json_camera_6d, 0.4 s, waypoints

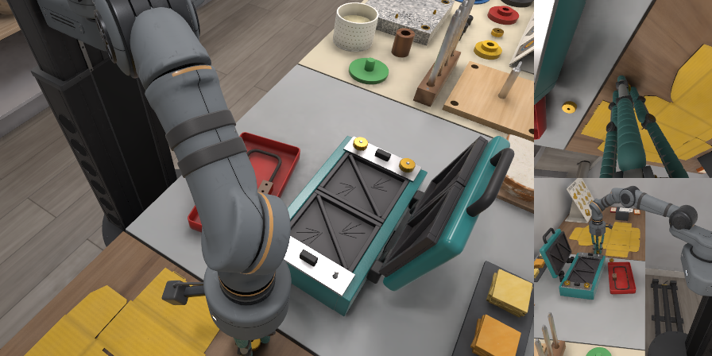R -23 241 620, -1 64 77, 67 57 -47, 25. Base. Camera 647, 1 -64 -77
{"arm": {"position": [-0.023, 0.241, 0.620], "rotation": [0.741, -0.512, 0.435, 0.672, 0.569, -0.474], "gripper": 0.025}, "base": [0.000, 0.000, 0.000]}

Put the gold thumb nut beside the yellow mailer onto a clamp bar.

{"arm": {"position": [-0.023, 0.237, 0.615], "rotation": [0.729, -0.521, 0.443, 0.685, 0.560, -0.466], "gripper": 0.016}, "base": [0.000, 0.000, 0.000]}
